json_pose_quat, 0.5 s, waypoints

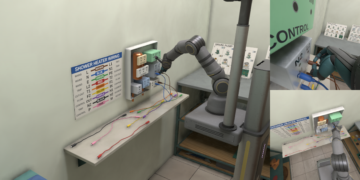R 577 -171 225, 58 -1 -81, -2 -100 0, 2, tips 11 29 90, 16 48 93, 5 38 53. Base. Camera -471 1410 835, 59 -72 -37, -77 -63 1
{"arm": {"position": [0.577, -0.171, 0.225], "rotation": [0.001, 0.952, -0.010, 0.307], "gripper": 0.002, "thumb": [0.011, 0.029, 0.090], "index": [0.016, 0.048, 0.093], "middle": [0.005, 0.038, 0.053]}, "base": [0.000, 0.000, 0.000]}

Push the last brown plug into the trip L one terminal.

{"arm": {"position": [0.582, -0.169, 0.225], "rotation": [0.000, 0.951, -0.009, 0.308], "gripper": 0.000, "thumb": [0.018, 0.048, 0.079], "index": [0.019, 0.029, 0.078], "middle": [0.006, 0.037, 0.053]}}
